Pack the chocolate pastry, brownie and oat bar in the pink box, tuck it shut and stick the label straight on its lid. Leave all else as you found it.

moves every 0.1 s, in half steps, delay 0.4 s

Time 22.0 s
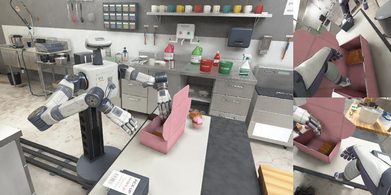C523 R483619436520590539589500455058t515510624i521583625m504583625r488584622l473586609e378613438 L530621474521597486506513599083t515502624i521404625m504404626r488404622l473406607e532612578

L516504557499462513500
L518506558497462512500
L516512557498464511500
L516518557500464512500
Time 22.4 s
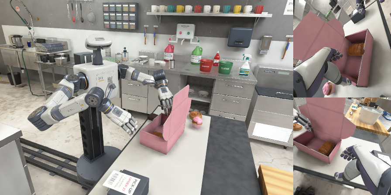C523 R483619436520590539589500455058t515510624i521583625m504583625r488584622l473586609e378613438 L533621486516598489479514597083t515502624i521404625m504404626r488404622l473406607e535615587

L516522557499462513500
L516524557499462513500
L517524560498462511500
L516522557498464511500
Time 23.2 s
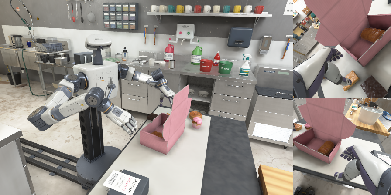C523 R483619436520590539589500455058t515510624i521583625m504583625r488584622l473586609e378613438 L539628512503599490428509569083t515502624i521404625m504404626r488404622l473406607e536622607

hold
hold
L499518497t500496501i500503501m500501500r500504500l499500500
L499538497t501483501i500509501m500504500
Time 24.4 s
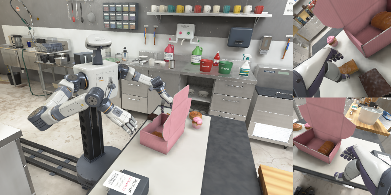C523 R483619436520590539589500455058t515510624i521583625m504583625r488584622l473586609e378613438 L541644518499600490418505557062t516487626i521413626m504409626r488408622l473409608e533629614

L500500500
hold
hold
hold
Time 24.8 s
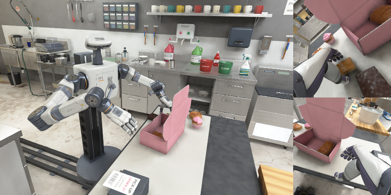C523 R483619436520590539589500455058t515510624i521583625m504583625r488584622l473586609e378613438 L541649517499599490418505557073t515497625i521409626m504408626r488408622l473409609e532631614

Lt500494500i500505500m500506500r500505500l499505501
Lt500488500i500511500m500512500r500511500l499512501
Lt500488500i500511500m500512500r500511500
Lt500489500i500511500m500512500r500511500
Lt500490500i500512500m500512500r500512500l500507499
Lt500491500i500512500m500513500r500512500l500509499
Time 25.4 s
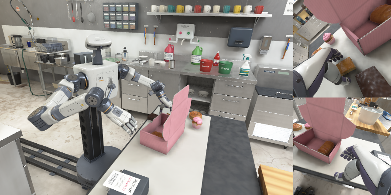C523 R483619436520590539589500455058t515510624i521583625m504583625r488584622l473586609e378613438 L541649517499599490418505557073t515497624i521409626m504409626r488409622l473411609e532631614

Lt500502500i500509500m500502500r500509500l500507500
Lt500497499i500500499m500500499r500501499l500502500
L500498500t500494499i500499499r500501499
L500478500t500490499i500502499m500503499r500501499l500502500
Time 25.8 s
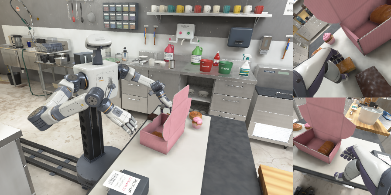C523 R483619436520590539589500455058t515510624i521583625m504583625r488584622l473586609e378613438 L541649517499599490418505557043t515483625i521424626m504425626r488424622l472423610e532631614

L500452496i500503500r500499500l500503500
L497422482
L493404465l500501500e518454438
L490402444500498500500t499493499r500501500e515446415
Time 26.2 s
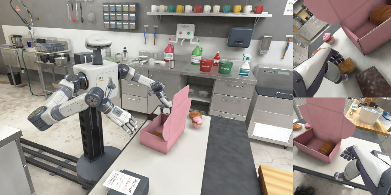C523 R483619436520590539589500455058t515510624i521583625m504583625r488584622l473586609e378613438 L541649517499600490418505557042t515484624i521427625m504427626r487429622l473429609e532631614

L487416426500496500500
L483444407500496500500
L481470391500496500500
L481492384500496500500
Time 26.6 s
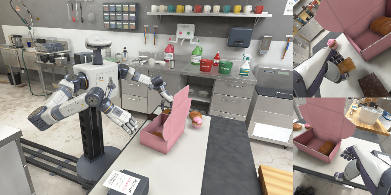C523 R483619436520590539589500455058t515510624i521583625m504583625r488584622l473586609e378613438 L541635514499599490418505557040t516483624i521427626m504428626r487428622l472431609e535625607

L481504387498496499500
L483510407498496499500
L488510433
L495506466498498499500
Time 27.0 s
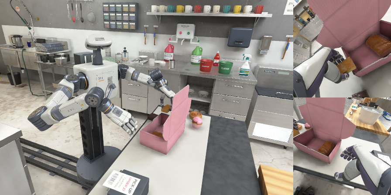C523 R483619436520590539589500455058t515510624i521583625m504583625r488584622l473586609e378613438 L538623496499600490416505554040t515483624i521427626m504428626r487428622l472431609e534616585

hold
hold
hold
L500500500
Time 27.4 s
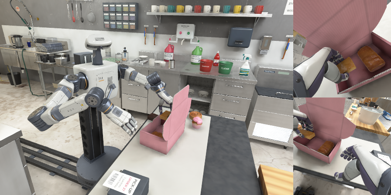C523 R483619436520590539589500455058t515510624i521583625m504583625r488584622l473586609e378613438 L534624476499600490415505552040t515483624i521427626m504428626r487428622l472431609e528613568

L500508500
L500524500e502510508
L500542500e501520513
L500558500t498493499e499530513
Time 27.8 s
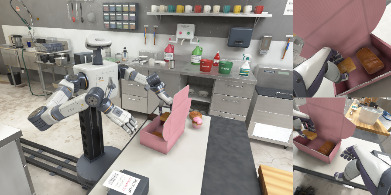C523 R483619436520590539589500455058t515510624i521583625m504583625r488584622l473586609e378613438 L534624475500599490415505552040t515483624i521427626m504428626r487428622l472431609e527614567

L500566500e497534512
L499566502e497532512
L499558502
L499548502
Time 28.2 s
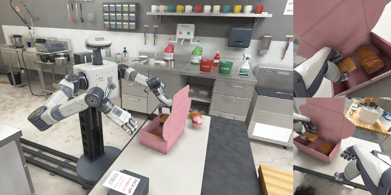C523 R483619436520590539589500455058t515510624i521583625m504583625r488584622l473586609e378613438 L534629475500599490415505552040t515483624i521427626m504428626r487428622l472431609e527616569

L500538500
L500530500
L500520500
hold
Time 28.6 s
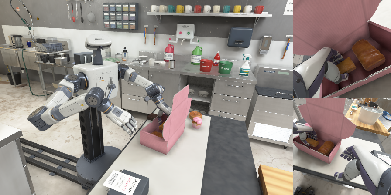C523 R483619436520590539589500455058t515510624i521583625m504583625r488584622l473586609e378613438 L534643475500599490415505552040t514483624i521427626m504428626r487428622l472431609e526624572

hold
L500502500t499495499i500502499m500502499
Lt500498500i500501500m500501500
Lt500501500i500499500m500499500r500499500l500499500
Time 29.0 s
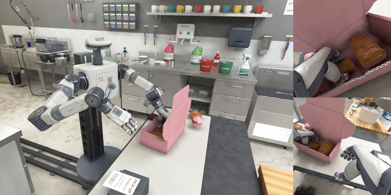C523 R483619436520590539589500455058t515510624i521583625m504583625r488584622l473586609e378613438 L534648475500599490415505552040t515483624i521427626m504428626r487428622l472431609e526626573

Lt500503500i500496500m500497500r500496500l500496500
Lt500505500i500495500m500495500r500494500l500495500
Lt500505500i500493500m500492500r500492500l500489500
Lt500501500m500494500l500490500
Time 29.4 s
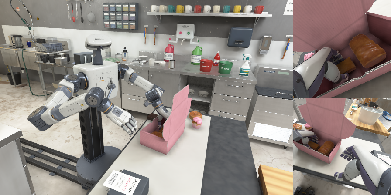C523 R483619436520590539589500455058t515510624i521583625m504583625r488584622l473586609e378613438 L534648475500599490415505552042t515484624i521427626m504428626r487428622l473431609e526626573

Li500498500l500492500
L500496500
L500478500
L500452500t500499500
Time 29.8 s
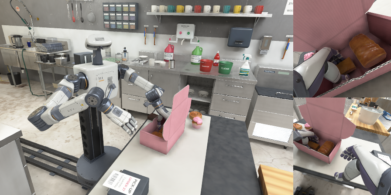C523 R483619436520590539589500455058t515510624i521583625m504583625r488584622l473586609e378613438 L534649475500599490415505552054t515489624i521420626m504420626r487420622l473420610e526626573

L498420499
L497400501m500501500
L497392505501506498500e511438486
L494404513502514497500
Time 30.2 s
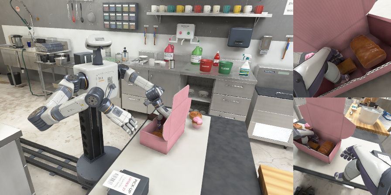C523 R483619436520590539589500455058t515510624i521583625m504583625r488584622l473586609e378613438 L534646475500599490415505552053t515487624i521420626m504419626r487419622l473417610e526625572

L489438526503524492500
L483478534502532489500
L481498538503538488500
L481500538503538488500
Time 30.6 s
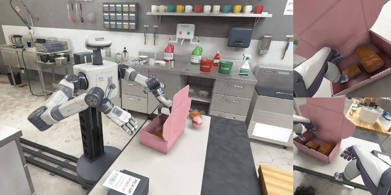C523 R483619436520590539589500455058t515510624i521583625m504583625r488584622l473586609e378613438 L534626476500599490416506554052t515487624i521420626m504420626r487419622l473417610e527616569

L480502539502538489500
L480502539502538489500
L480500539503538488500
L481500538503538488500
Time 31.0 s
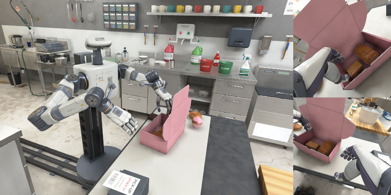C523 R483619436520590539589500455058t515510624i521583625m504583625r488584622l473586609e378613438 L530621483506599491432511572052t515487624i521420626m504420626r487419622l473417610e531613575

L481500538502538489500
L480500539502538489500
L478500538503538488500
L478502538503538488500e510496549
